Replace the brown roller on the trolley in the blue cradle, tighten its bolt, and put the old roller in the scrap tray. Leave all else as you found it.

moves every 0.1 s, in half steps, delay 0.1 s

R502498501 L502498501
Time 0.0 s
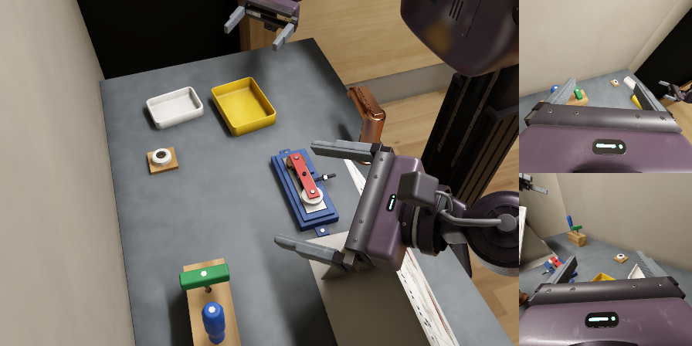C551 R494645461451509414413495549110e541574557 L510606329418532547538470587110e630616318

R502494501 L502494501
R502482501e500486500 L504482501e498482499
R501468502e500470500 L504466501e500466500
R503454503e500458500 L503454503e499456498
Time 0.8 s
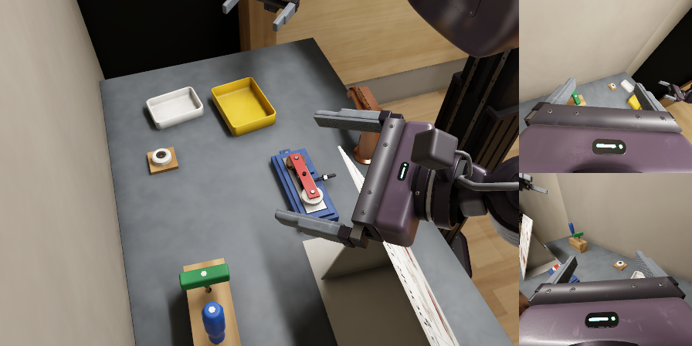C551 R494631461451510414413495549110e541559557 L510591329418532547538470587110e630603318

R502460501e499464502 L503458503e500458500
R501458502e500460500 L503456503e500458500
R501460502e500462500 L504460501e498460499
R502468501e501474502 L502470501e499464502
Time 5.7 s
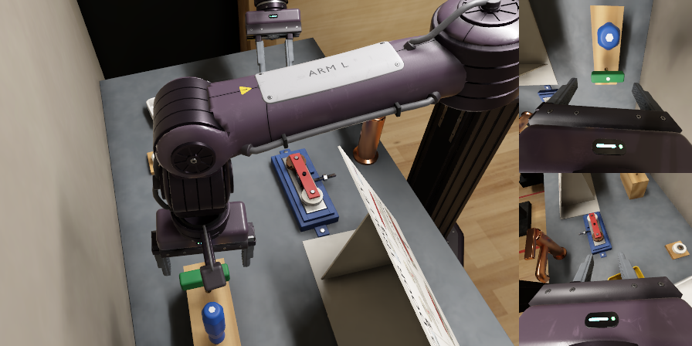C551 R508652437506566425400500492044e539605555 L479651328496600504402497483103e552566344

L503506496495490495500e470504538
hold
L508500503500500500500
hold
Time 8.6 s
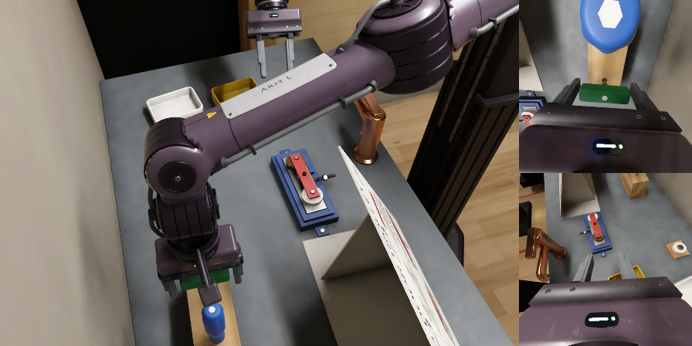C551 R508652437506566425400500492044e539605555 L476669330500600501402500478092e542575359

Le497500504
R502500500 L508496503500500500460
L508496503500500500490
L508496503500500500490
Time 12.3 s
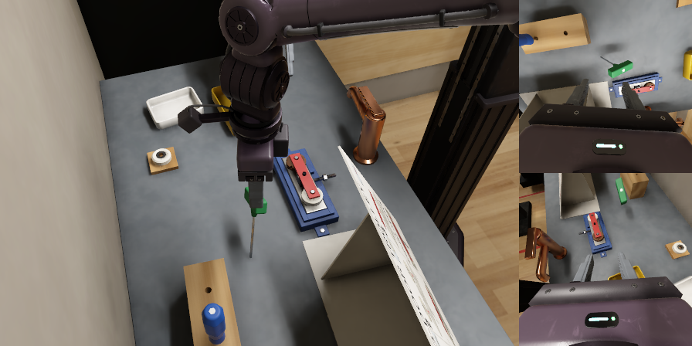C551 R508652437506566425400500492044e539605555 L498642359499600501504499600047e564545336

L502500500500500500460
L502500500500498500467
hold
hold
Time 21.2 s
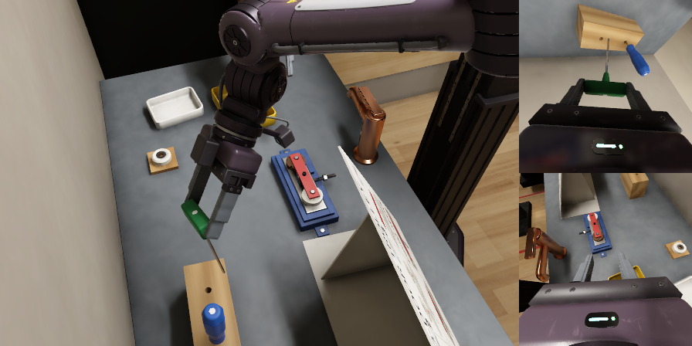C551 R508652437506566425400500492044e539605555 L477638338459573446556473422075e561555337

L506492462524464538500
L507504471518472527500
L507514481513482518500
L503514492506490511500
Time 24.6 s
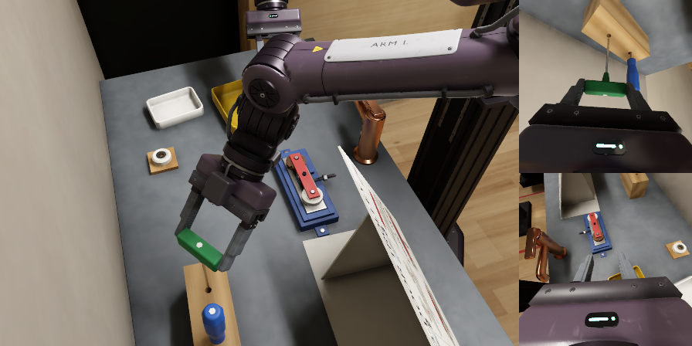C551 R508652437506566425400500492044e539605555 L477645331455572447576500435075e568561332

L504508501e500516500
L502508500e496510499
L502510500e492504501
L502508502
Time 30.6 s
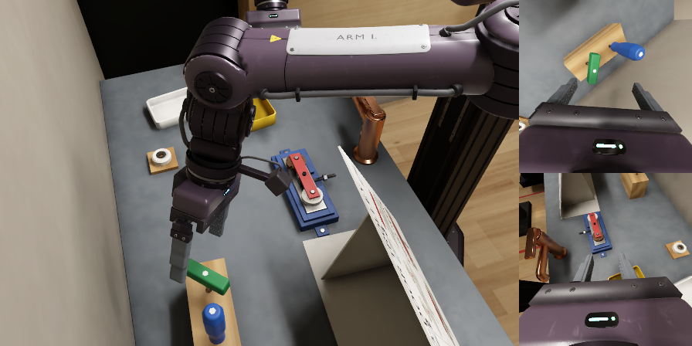C551 R508652437506566425400500492044e539605555 L476643329481593468453463420104e560562337

L502514500502560474500
L502516500504560476500
L500516500503562478500
L502516498505562481500
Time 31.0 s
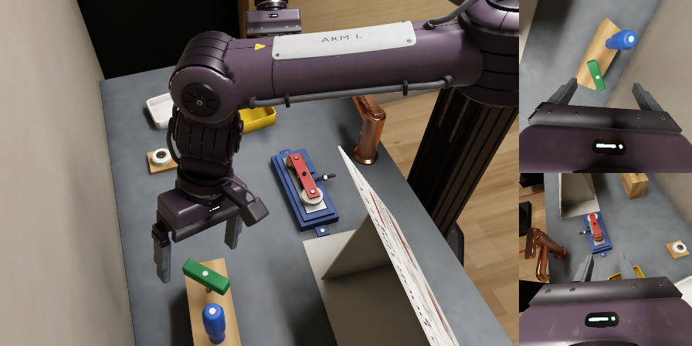C551 R508652437506566425400500492044e539606555 L476647329486597478417477450104e557562339

L502514500507562481500
L502514500507562483500
L502512500506562485500
L504510499508562485500
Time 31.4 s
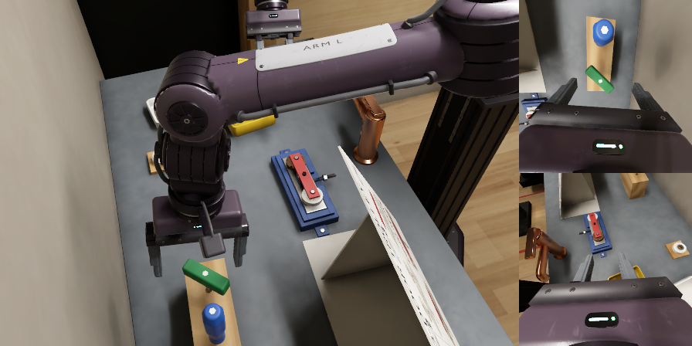C551 R508652437506566425400500492044e539606555 L476651328492599488401491493104e552562344

L502508500508562487500
L502506500510558489500
L504504501509552491500
L504500503507538495500
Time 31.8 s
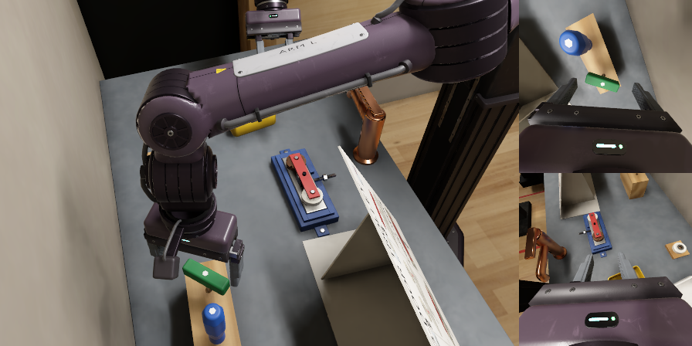C551 R508652437506566425400500492044e539606555 L476653328497600496405499532104e547563349

L504498503504524499500
hold
L508498503500502500500
hold
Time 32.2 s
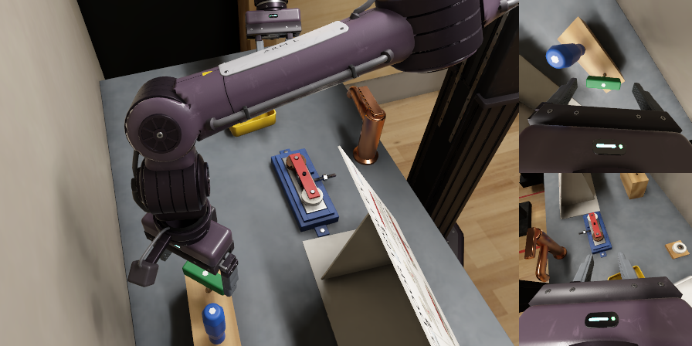C551 R508652437506566425400500492044e539606555 L475653328499600500414499551104e544564353

L506498503
hold
hold
hold
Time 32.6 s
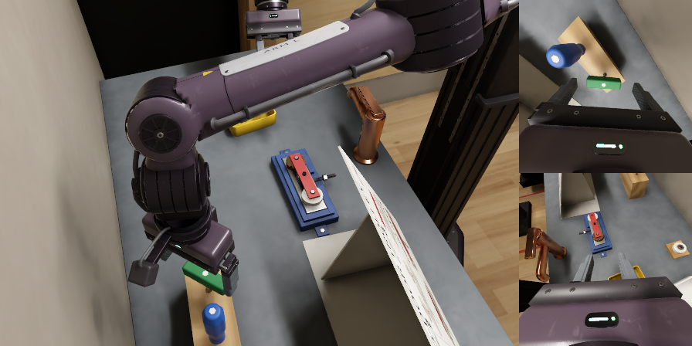C551 R508652437506566425400500492044e539606555 L475653328500600500414499551104e544564353

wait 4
L510498504
hold
L508498503
hold
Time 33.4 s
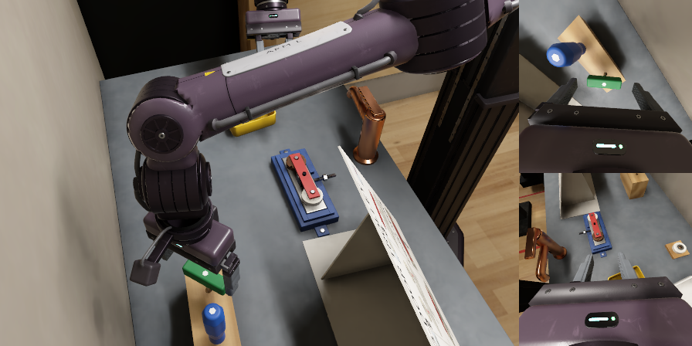C551 R508652437506566425400500492044e539606555 L476653328499600500414499550104e545564352

hold
L509508505500502500500
L513520510500502500495
L514534512502502502500
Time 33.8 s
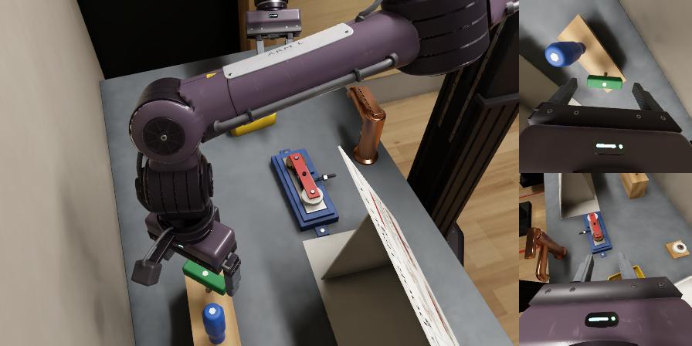C551 R508652437506566425400500492044e539606555 L476654328500600500414500551104e545564352

L512544512502502502488
L511550508
L507546507
L505532505
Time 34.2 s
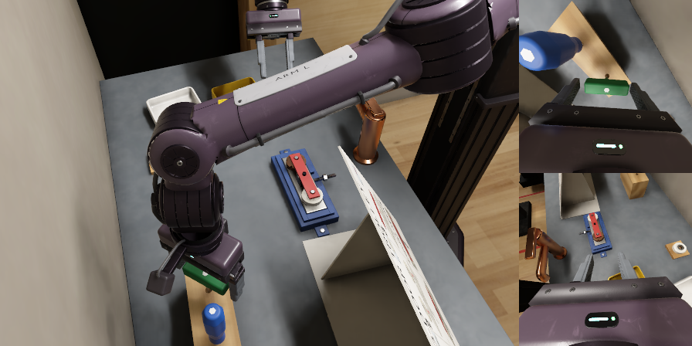C551 R508652437506566425400500492044e539606555 L478666330499600501415498552092e546570351

L503520505
hold
hold
L506498501500500500460
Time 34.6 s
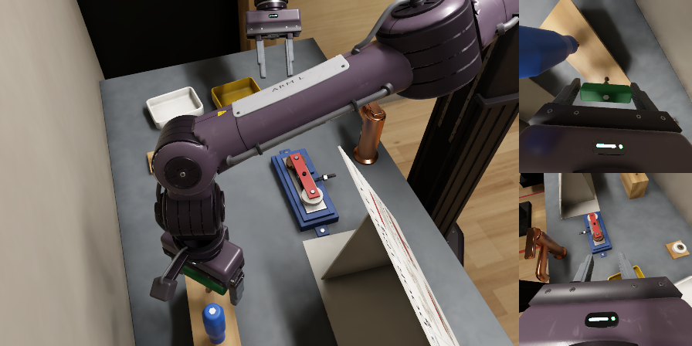C551 R508652437506566425400500492044e539606555 L478669330499600501415498552092e546572352

L506498501502500500460
L506498503500500500460
hold
L504498503500500500460
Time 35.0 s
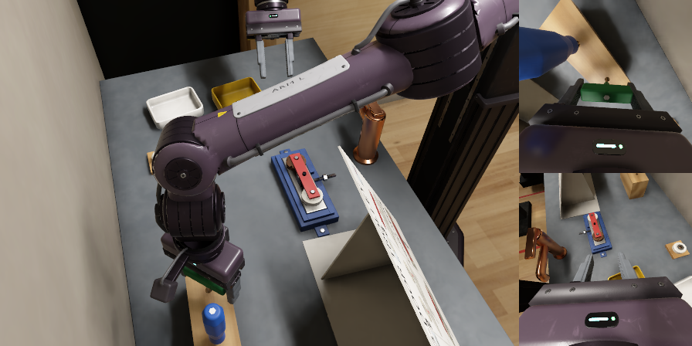C551 R508652437506566425400500492044e539606555 L478669330499600501415498552076e545572352

L506498501500500500490
L506498501500500500490
L506498501500500500490
hold
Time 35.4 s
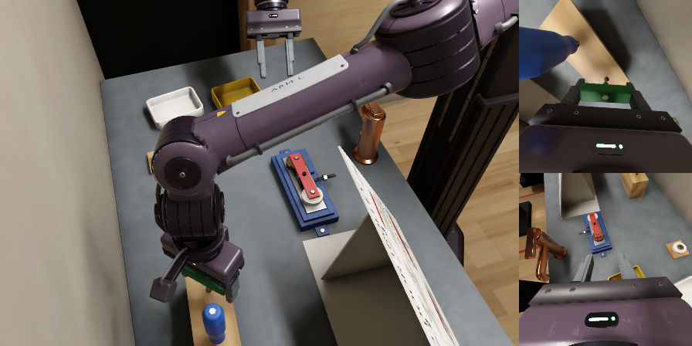C551 R508652437506566425400500492044e539606555 L478669330499600502415498552075e545572352

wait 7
L506486499
L506472499
L506450499e504466490
L506434501e506458489
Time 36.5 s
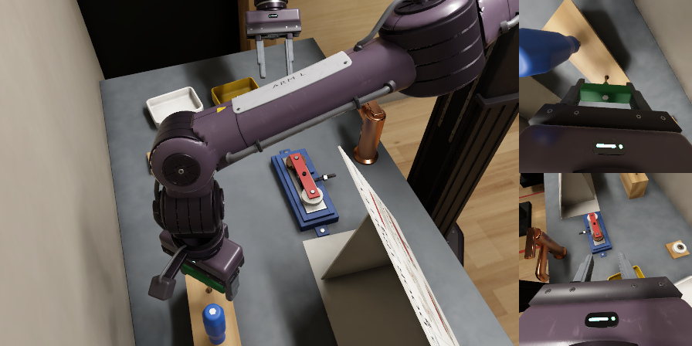C551 R508652437506566425400500492044e539606555 L478664330499600502415498552075e547568350

L508424501
L508426503500504500500
L512438512500516500500
L517450523500528502500
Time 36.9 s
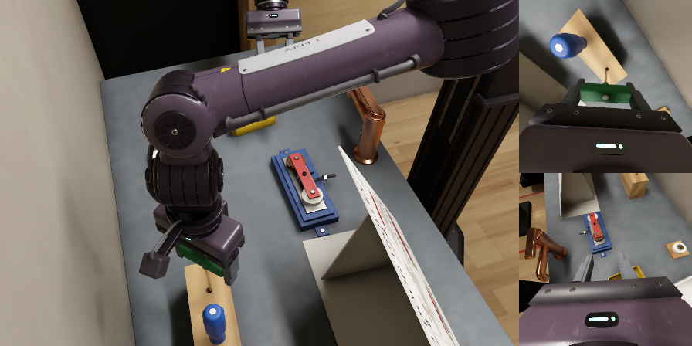C551 R508652437506566425400500492044e539606555 L479650330499600502416498554075e549561346

L525466534500544502500
L530478541498556500500
L531484545498564500500
L531486547500566500500
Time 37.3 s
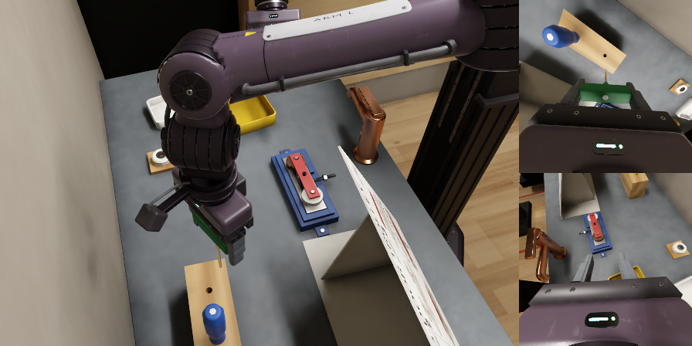C551 R508652437506566425400500492044e539606555 L485643339499600501446498584075e557553340

L533490548500566500500
L533492548498566500500
L533494548500566500500e511480496
L533494548500566500500
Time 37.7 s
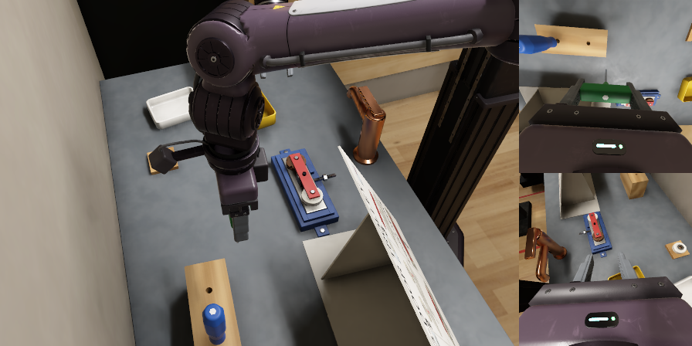C551 R508652437506566425400500492044e539605555 L492642349499600501494499600075e562549337

L533496548500566500500
L531498545498566500500
L531500545498564500500
L531500547500564500500
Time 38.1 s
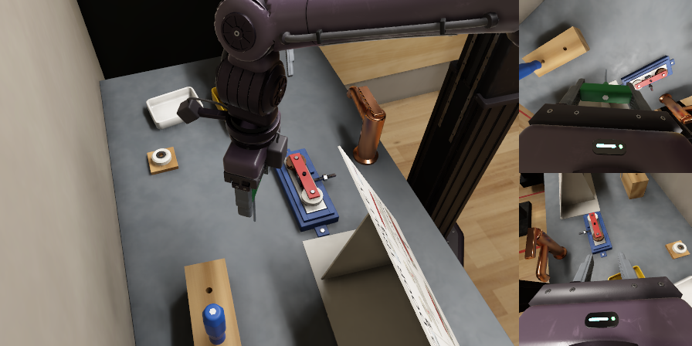C551 R508652437506566425400500492044e539605555 L497642357499600500538500593075e564547336

L533500546500566500500
L533500546500566500500
L533502548500566500500
L533504548500566500500e493484509
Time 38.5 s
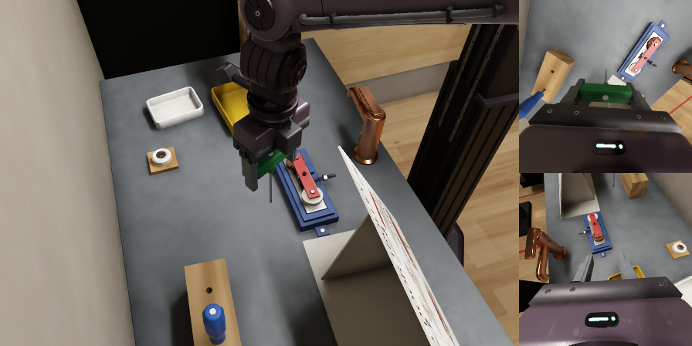C551 R508652437506566425400500492044e539605555 L504642367499600501578500563075e566545335

L531502545500566500500e493486509
L531500547500566500500e491490509
L533502548500566500500
L531502545500566500500
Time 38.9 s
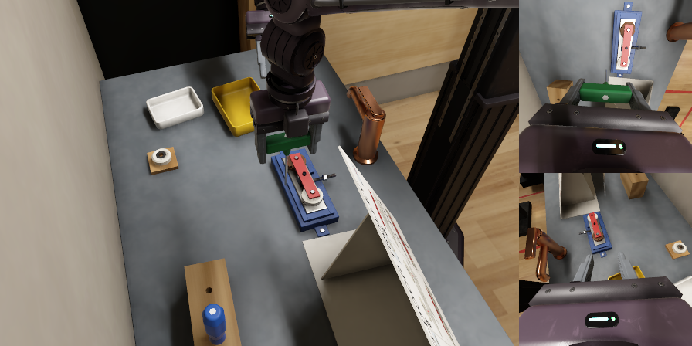C551 R508652437506566425400500492044e539605555 L512643379500600501599500511075e565542337

L531502545500566500500
L531502545498564500500
L532502543498562500500
L528506541500558500500
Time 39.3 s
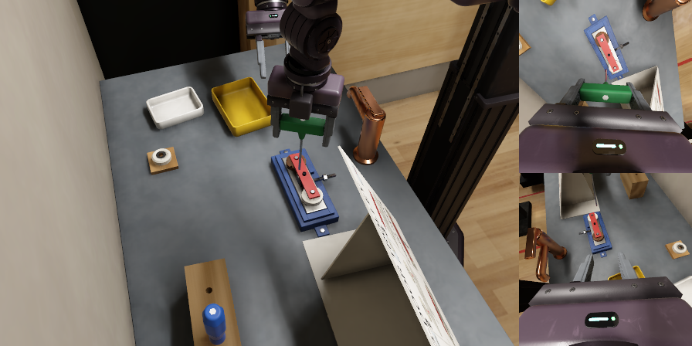C551 R508652437506566425400500492044e539605555 L518644388500600500593500462075e562540339

L523512532500544500500e481494515
L517518521500530500500
L509518509500516500500
L506516503
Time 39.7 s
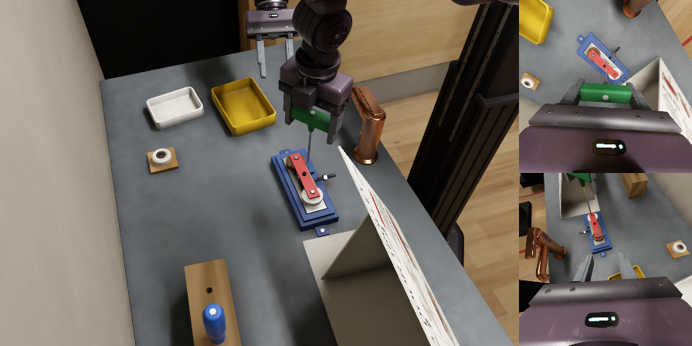C551 R508652437506566425400500492044e539605555 L522648393500600500580500440075e559540341

hold
L502500500500500500500
hold
hold
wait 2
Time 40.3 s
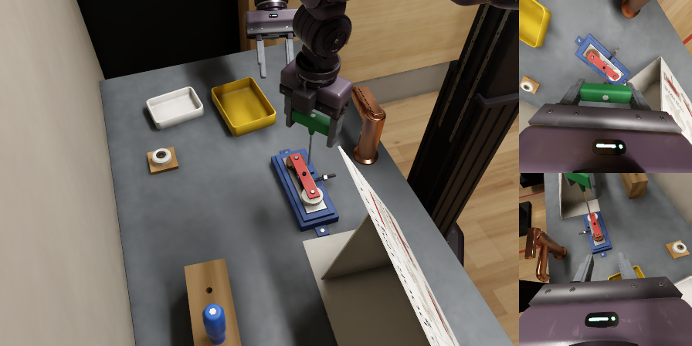C551 R508652437506566425400500492044e539605555 L522649393500600500580500440075e559541342

L498500500
hold
hold
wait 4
L502502500
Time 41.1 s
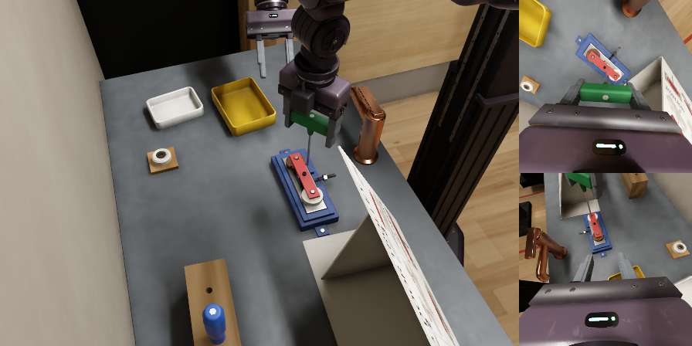C551 R508652437506566425400500492044e539605555 L521649393500600500580500440075e558541342

L502508500
L500516502500502500500
L500518502
L502514502
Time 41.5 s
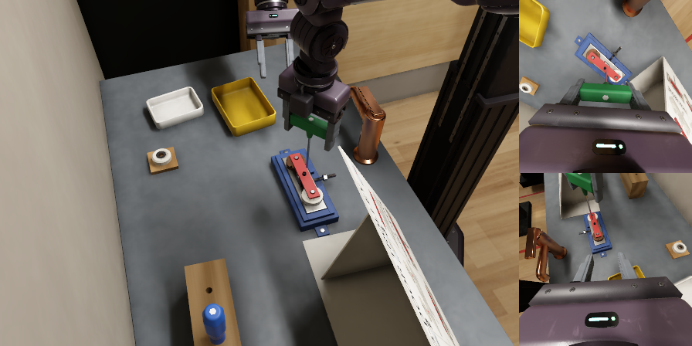C551 R508652437506566425400500492044e539605555 L521652393500600500580500439075e557543342

L502508502
hold
hold
hold
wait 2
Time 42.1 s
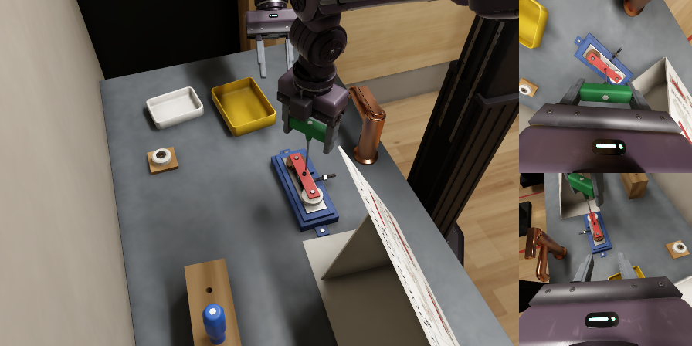C551 R508652437506566425400500492044e539605555 L521653394500600500580500439075e556543343

hold
hold
L500498500
L500498500502498500500
L500500500
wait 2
